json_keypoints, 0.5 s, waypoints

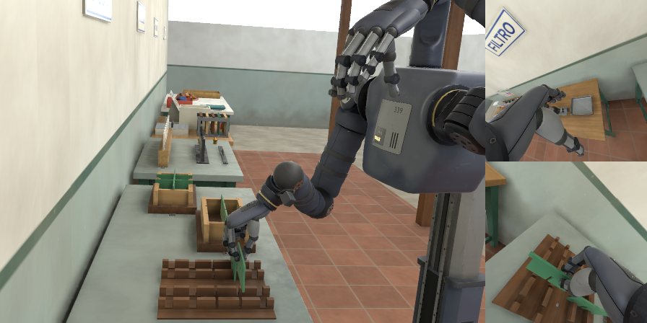R 443 -65 958, 0 0 -100, 99 -16 1, 0, tips 15 38 124, 24 53 126, 7 54 125, -10 40 60, -20 37 56. L 396 359 1392, 0 0 -100, -95 -31 0, 96, tips 15 12 123, 21 -106 124, 4 -106 125, -13 -107 122, -28 -104 102. Camera 773 1024 1436, -28 -94 -21, -96 27 6
{"right": {"points": [442.9, -64.7, 1078.4, 433.5, -63.5, 958.3, 453.4, -66.8, 958.4], "thumb": [14.9, 38.3, 124.2], "index": [23.6, 53.5, 125.6], "middle": [6.5, 53.5, 125.3], "ring": [-9.6, 40.0, 59.7], "little": [-19.9, 36.7, 56.0]}, "left": {"points": [396.0, 359.7, 1512.2, 340.8, 341.6, 1392.2, 451.2, 377.1, 1392.1], "thumb": [15.1, 12.0, 123.1], "index": [21.1, -105.7, 124.2], "middle": [4.0, -106.2, 125.3], "ring": [-12.5, -106.9, 121.5], "little": [-28.1, -104.4, 102.2]}}

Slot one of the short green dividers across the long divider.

{"right": {"points": [437.2, -116.5, 1137.4, 427.2, -117.5, 1017.4, 447.2, -116.9, 1017.4], "thumb": [17.1, 52.6, 118.9], "index": [21.7, 45.4, 122.6], "middle": [5.8, 46.7, 122.1], "ring": [-9.8, 40.2, 59.8], "little": [-19.2, 36.6, 56.4]}, "left": {"points": [395.9, 359.7, 1511.8, 340.7, 341.6, 1391.9, 451.2, 377.1, 1391.8]}}
